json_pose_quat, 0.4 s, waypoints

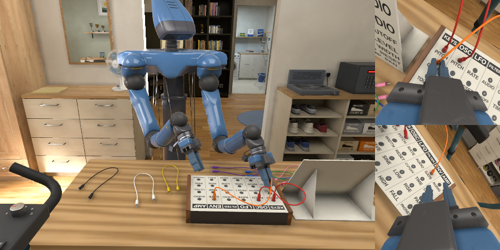R 636 138 964, 62 37 -69, 77 -45 46, 28. L 648 427 898, 60 24 -76, 38 -92 0, 9. Base. Camera 1498 93 1469, -94 0 -35, 0 100 1
{"right": {"position": [0.636, 0.138, 0.964], "rotation": [0.028, 0.753, 0.525, 0.396], "gripper": 0.028}, "left": {"position": [0.648, 0.427, 0.898], "rotation": [0.065, -0.921, -0.183, -0.337], "gripper": 0.009}, "base": [0.000, 0.000, 0.000]}

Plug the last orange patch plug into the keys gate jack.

{"right": {"position": [0.637, 0.139, 0.963]}, "left": {"position": [0.648, 0.427, 0.891], "rotation": [0.065, -0.922, -0.183, -0.336], "gripper": 0.000}}
